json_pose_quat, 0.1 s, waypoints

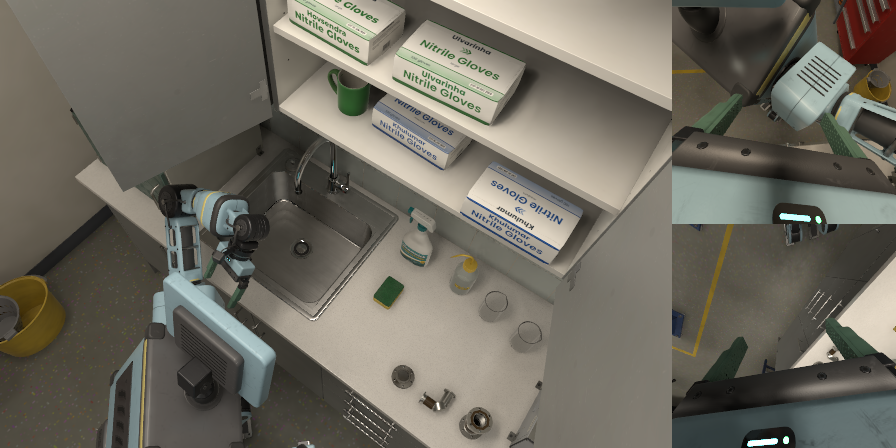R 370 -252 1306, 0 0 -100, 0 100 0, 110. L 185 252 1235, -53 -42 -74, -52 85 -11, 110. Camera 409 -354 2547, 7 50 -86, 99 -14 1
{"right": {"position": [0.370, -0.252, 1.306], "rotation": [0.000, 0.000, 1.000, 0.000], "gripper": 0.110}, "left": {"position": [0.185, 0.252, 1.235], "rotation": [0.331, 0.233, -0.902, 0.148], "gripper": 0.110}}

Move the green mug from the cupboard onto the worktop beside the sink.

{"left": {"position": [0.177, 0.258, 1.238], "rotation": [0.371, 0.243, -0.882, 0.157]}}
